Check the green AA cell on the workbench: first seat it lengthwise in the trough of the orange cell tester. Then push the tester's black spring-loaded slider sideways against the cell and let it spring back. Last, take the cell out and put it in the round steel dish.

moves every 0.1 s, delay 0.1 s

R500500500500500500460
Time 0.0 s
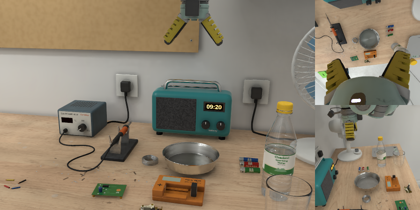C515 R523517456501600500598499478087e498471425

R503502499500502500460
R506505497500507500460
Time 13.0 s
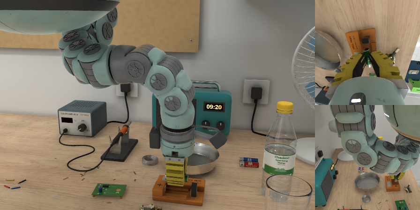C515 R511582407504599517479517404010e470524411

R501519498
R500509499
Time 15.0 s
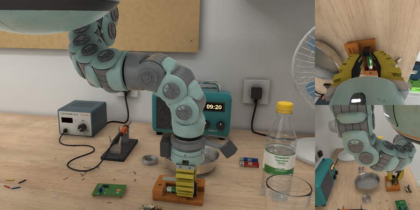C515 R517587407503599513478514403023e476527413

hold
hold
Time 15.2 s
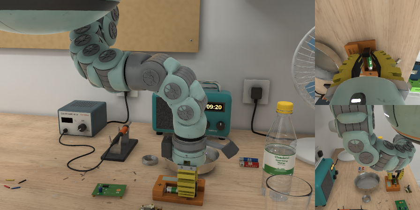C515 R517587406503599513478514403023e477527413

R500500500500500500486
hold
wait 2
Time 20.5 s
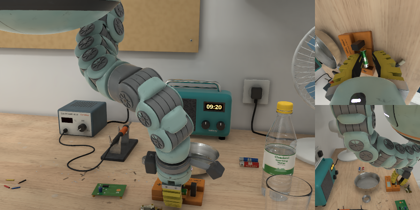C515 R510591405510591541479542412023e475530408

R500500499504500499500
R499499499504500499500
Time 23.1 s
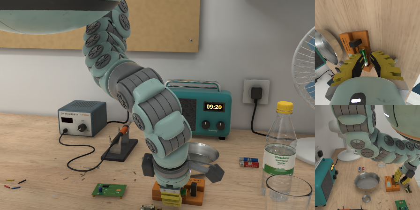C515 R509589401512587548480549415015e478528406

R500501499
R500500500
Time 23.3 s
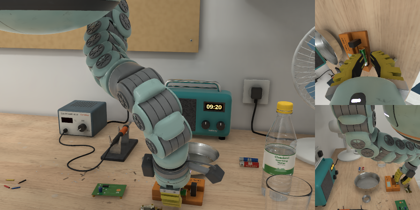C515 R509589401512587548480549415015e479528405

R500499500
R500498500
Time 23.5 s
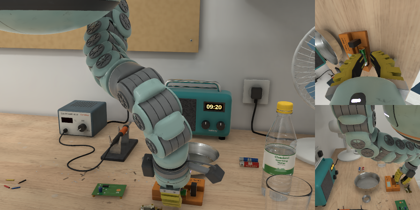C515 R509589401511587547480549415015e479528405

R500497500499500500510
R500496500494500502507
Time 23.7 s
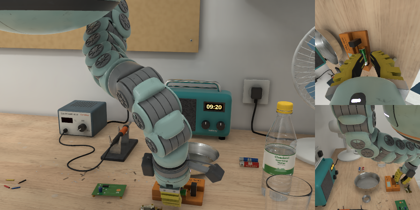C515 R509588401511587547480548415015e479527405

R500497502489500503500
R501498506487500503500
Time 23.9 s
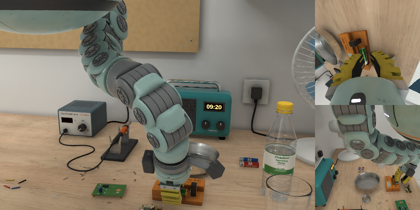C515 R509587401510590542479543412015e477527406

R501499509488500503500
R502499507492500502500
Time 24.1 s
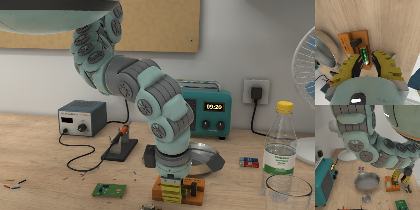C515 R509587402508594533478534408025e474527408

R501500503
hold
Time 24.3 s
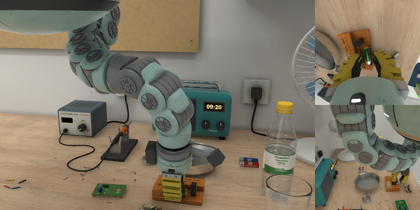C515 R510587404506596528478529407024e472527409

hold
hold
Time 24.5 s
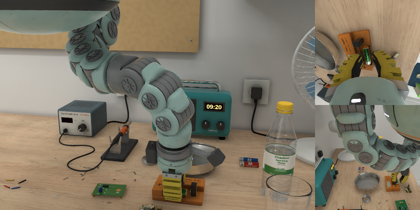C515 R510587404506596528478529407024e472527409

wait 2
R500503502495500501500
R500506504491500502500
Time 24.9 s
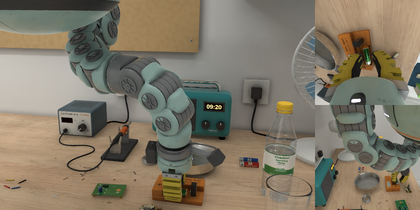C515 R510587404506596528478529407024e472527409

R499507505493500501500
R499505502
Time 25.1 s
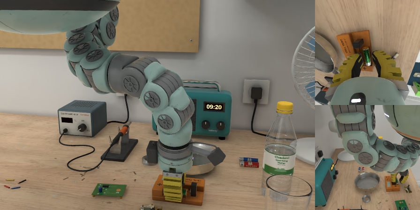C515 R510588404505597522478523405024e471527411

hold
hold
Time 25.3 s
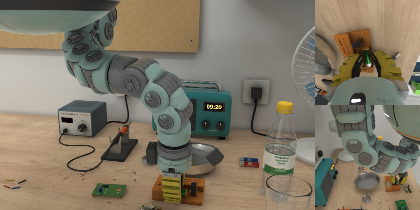C515 R510589405505598520477520405024e471528412

R501500500500500500484
hold
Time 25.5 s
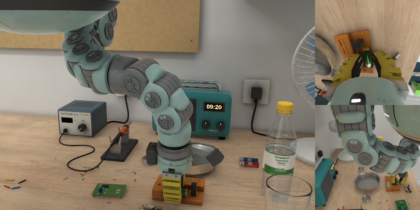C515 R510589405505598520478520405024e471528412

hold
hold
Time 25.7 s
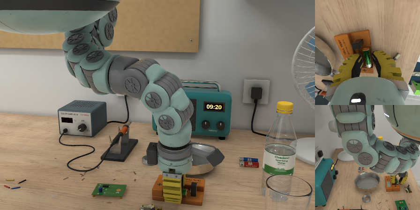C515 R510589405505598520478520405024e471528412

hold
hold
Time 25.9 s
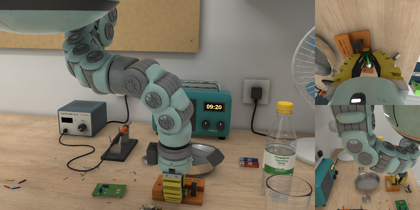C515 R510589405505598520478520405015e471528412

hold
hold
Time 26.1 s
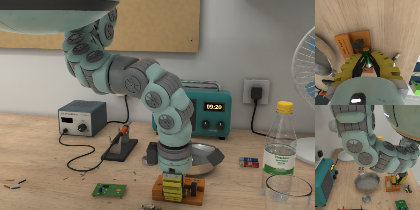C515 R510589405505598520478520405011e471528411

hold
R500501500500500500497
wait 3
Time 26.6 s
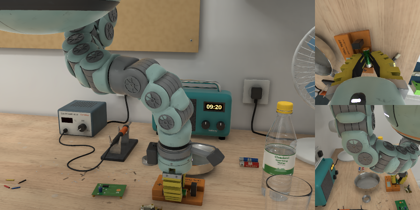C515 R510589405505598520478520405011e471528411

hold
hold
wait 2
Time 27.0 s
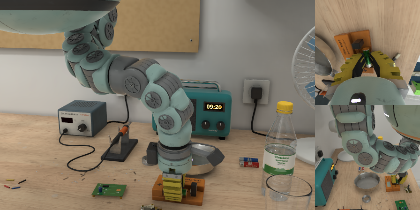C515 R510589405505598520478520405011e471528411

hold
hold
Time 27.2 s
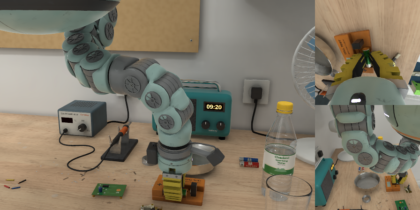C515 R510589405505598520478520405010e471528411

R500497500
R500493500
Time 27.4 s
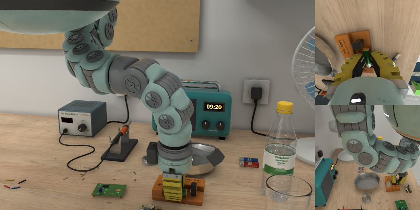C515 R510589405505598520478520405010e471528411

R500487500
R500484500
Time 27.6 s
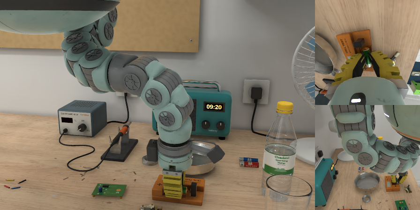C515 R510587405505598519478520405010e470527411

R500485500e498497499
R500489500e499500500
